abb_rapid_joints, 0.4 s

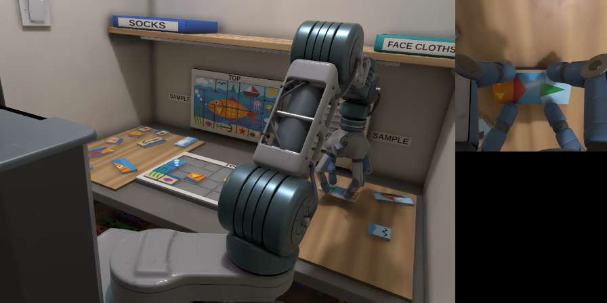R joints 59 -53 29 87 1 64 -47, 574 -193 61, 0 -1 -100, 76 65 0, 55, tips 0 -37 156, 38 0 156, 0 37 156, -37 0 156. Torso joints 538. Base. Camera -268 -282 455, 83 42 -37, 47 -88 6
MoveAbsJ [59.4,-53.2,28.6,86.8,0.9,64.4,-47.3], vmax, fine, tool0;
g_MoveTo 55.4;
Set_thumb [0.0,-37.4,156.1];
Set_index [37.6,0.0,156.1];
Set_middle [0.0,37.0,156.3];
Set_ring [-37.1,0.0,156.4];
Set_torso [537.8];
Set_base [0.0,0.0,0.0];

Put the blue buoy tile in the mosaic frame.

MoveAbsJ [50.3,-58.4,22.0,96.9,-0.5,61.3,-2.4], vmax, fine, tool0;
g_MoveTo 40.5;
Set_thumb [0.0,-24.5,151.8];
Set_index [15.6,0.0,148.0];
Set_middle [0.0,16.0,149.0];
Set_ring [-16.2,0.0,149.1];
